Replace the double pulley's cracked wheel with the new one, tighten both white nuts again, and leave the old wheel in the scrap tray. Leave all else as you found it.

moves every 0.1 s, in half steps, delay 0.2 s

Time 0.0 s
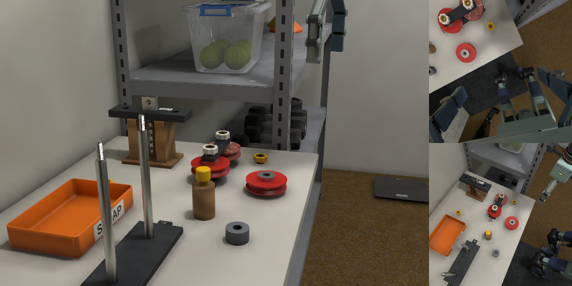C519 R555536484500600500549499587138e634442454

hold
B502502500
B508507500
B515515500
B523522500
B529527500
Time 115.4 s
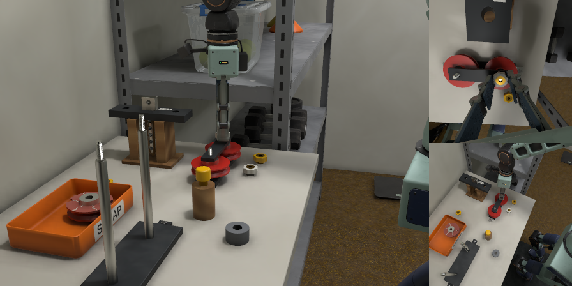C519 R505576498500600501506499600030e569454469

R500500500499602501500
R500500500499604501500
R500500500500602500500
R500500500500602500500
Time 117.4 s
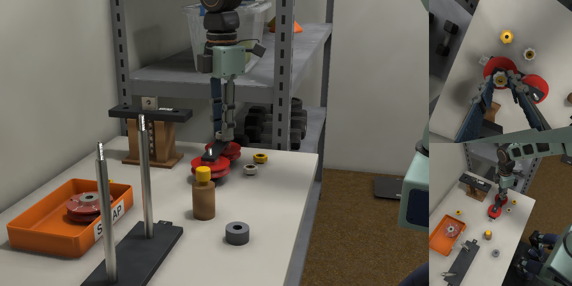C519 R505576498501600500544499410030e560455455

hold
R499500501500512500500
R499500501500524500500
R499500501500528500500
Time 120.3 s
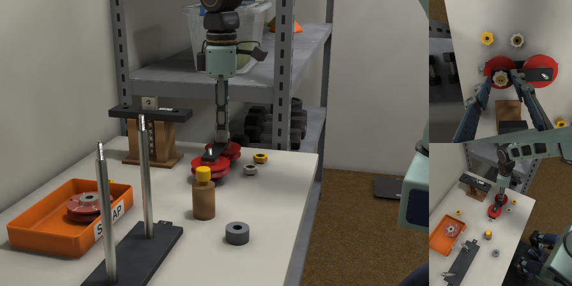C519 R504576499500600500494500400044e558455452

R507474493500424500500
R516466482500404500500
R529470470500396500500
R538482459500394500500
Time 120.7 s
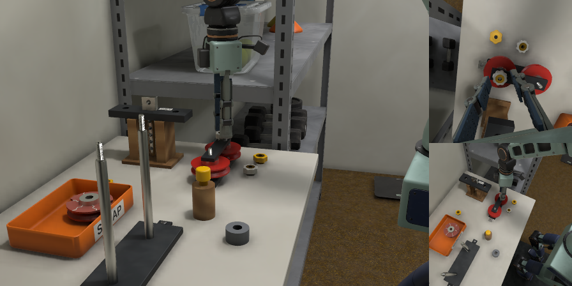C519 R505573498500600500529500404044e562453453

R544506454500396500500
R543528455500396500500
R534546463499394499500
R524552473499394499500
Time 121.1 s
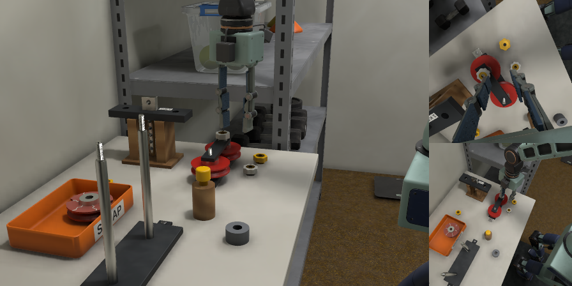C519 R511569491500600500583500444044e573448451

R515550486500394500500
R507538493500400500500
R503526497500424500500
R500516500500452500500
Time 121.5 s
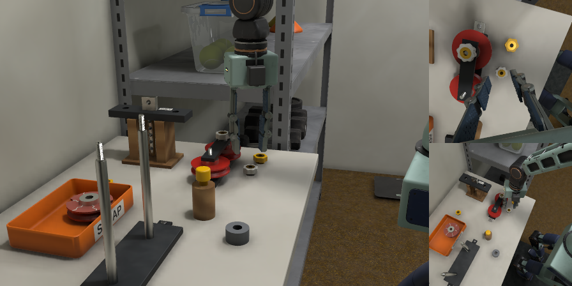C519 R518580484500600500595500530044e573448453

R500508500500478500500
hold
hold
R500498500500500500500
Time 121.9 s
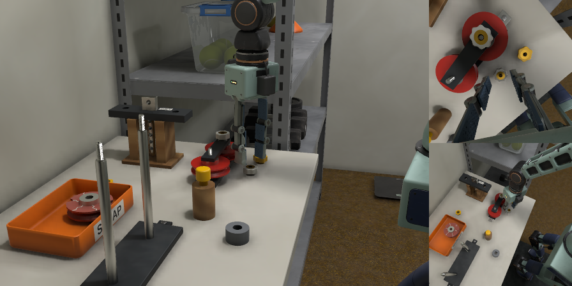C519 R519584483500600500576500565044e572449456

hold
R500502500
R500512500
R501524499500502500500
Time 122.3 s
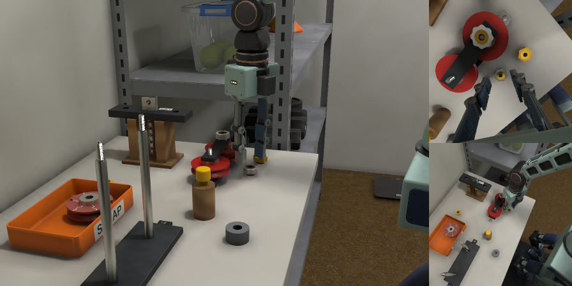C519 R519584483500600500576500565044e572449456

R500526500
R500524500500502500500
R500518500500502500500
R500510500
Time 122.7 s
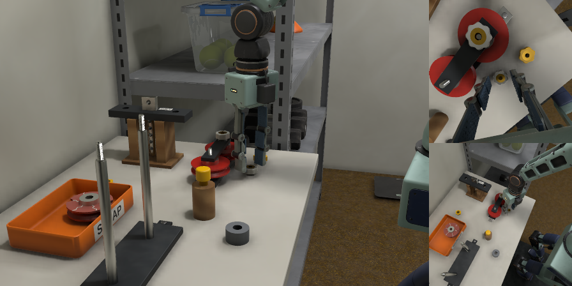C519 R519588483500600500576500565044e569451458

R500504500
hold
hold
R500500500500500500476
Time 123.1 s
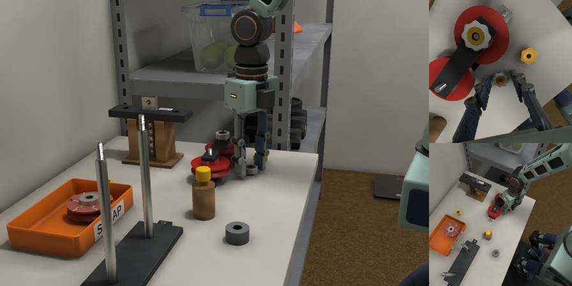C519 R519590483500600500577500564044e567452458

hold
hold
hold
hold
hold
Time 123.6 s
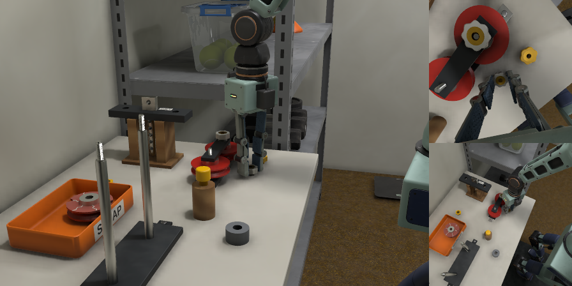C519 R519590483500600500577500564028e567452458

hold
hold
R500494500500476500500
R500490500500448500500
R500480500500422500500
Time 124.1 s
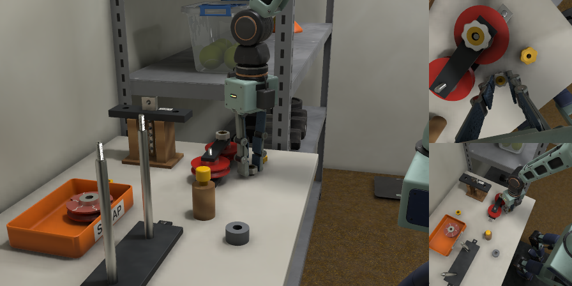C519 R519590483500600500576500565028e567452458

R499472499500404500500
R494460497500396500500
R489452497500394500500
R482448495500392500500
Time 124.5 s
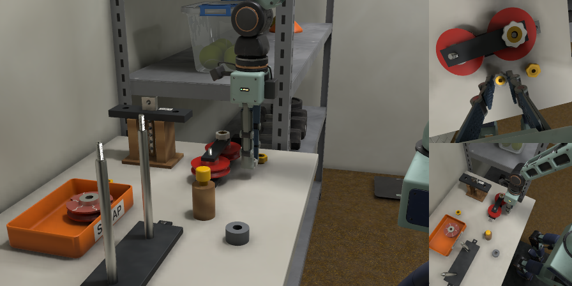C519 R519586483500600500533500594028e571450460

R475450491500394500500
R465454489500392500500
R458462487500392500500
R454474485500394500500
